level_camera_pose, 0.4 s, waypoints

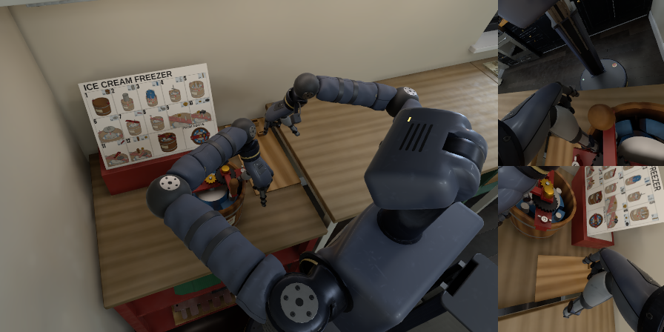R 155 781 772, 29 95 7, -93 27 24, 68, tips 15 -10 124, 15 102 125, 6 44 74, -10 40 66, -21 39 60. L 58 851 571, -18 98 7, -76 -18 63, 69, tips 15 10 124, 15 -104 124, 6 -44 74, -9 -40 66, -21 -39 60. Base. Camera 1063, 5 78 62, 100 -6 0
R539695443529595507407527524068t500500500i500500500m500500500r500500500l500500500 L515713393482598507424482563069t500500500i500500500m500500500r500500500l500500500 B500500500

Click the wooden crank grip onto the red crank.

Rt499501500i500501500m500501501r500500499 L515715393482598507424482563069t500499501i500501501m500500501
